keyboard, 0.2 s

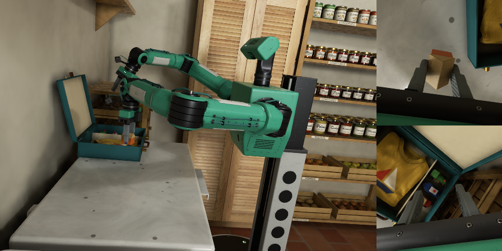R -337 204 1396, -44 89 -8, -73 -31 61, 54. L -206 341 1083, 0 100 0, 25 0 97, 37. Base. Camera 473, 3 24 97, 99 -11 0

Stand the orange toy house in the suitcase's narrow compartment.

R> a11 r24 s11 k3 e6 j4 z3 L> a2 f2 w32 q2 x2
